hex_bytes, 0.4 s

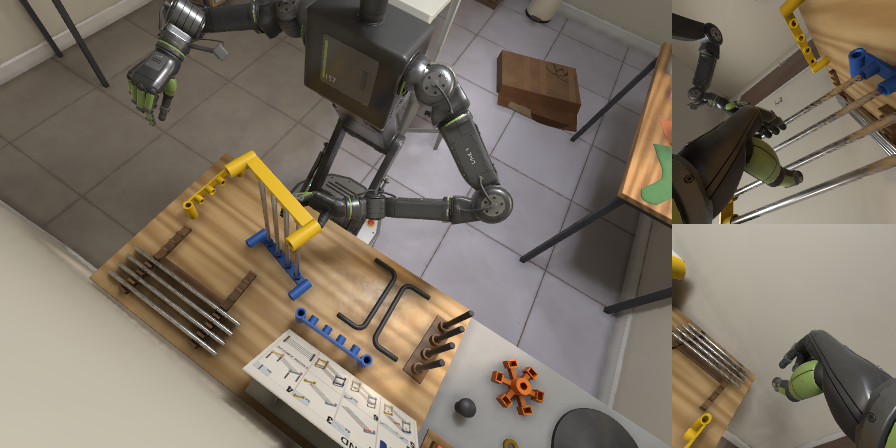R -337 634 573, -23 91 -34, -34 -41 -85, 7, tips 15 31 125, 16 63 125, 6 43 74, -10 40 66, -22 39 59. L -15 827 419, -72 3 -69, 69 5 -72, 72, tips 15 -4 125, 21 -91 126, 4 -90 125, -12 -91 122, -27 -91 109. Base. Camera 1037, 10 89 45, 99 -11 0

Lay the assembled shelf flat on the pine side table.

800800800800800800EE08008008008008008008008008008008008008008008008087AF8238657C087740E800800800800800800800800800800800800800800800800800800
